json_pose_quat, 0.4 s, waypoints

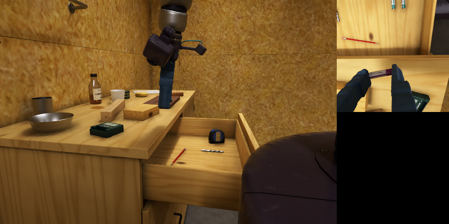R 536 318 249, 5 12 -99, -99 -13 -6, 49. Camera -113 163 369, 95 21 -21, 21 -98 -1
{"arm": {"position": [0.536, 0.318, 0.249], "rotation": [0.062, -0.753, 0.655, 0.022], "gripper": 0.049}}

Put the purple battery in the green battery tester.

{"arm": {"position": [0.487, 0.386, 0.248], "rotation": [0.019, -0.894, 0.446, 0.015], "gripper": 0.039}}
